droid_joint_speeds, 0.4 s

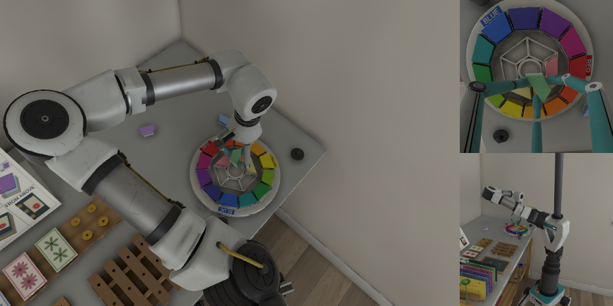R joints 132 41 68 124 -109 -78 -73, -40 -523 73, 0 -1 -100, -8 -100 1, 30, tips 0 -19 199, 22 13 201, -17 11 199. Torso joints 195. Base. Camera 152 -187 818, -20 -42 -88, -95 30 7

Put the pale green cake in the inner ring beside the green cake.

[-0.04, 0.14, -0.05, 0.25, 0.09, 0.00, 0.34, 0.92, 0.000, 0.000, 0.000, 0.000, 0.000, 0.000, 0.000, 0.000, 0.000, 0.000, 0.000, 0.000, 0.000]
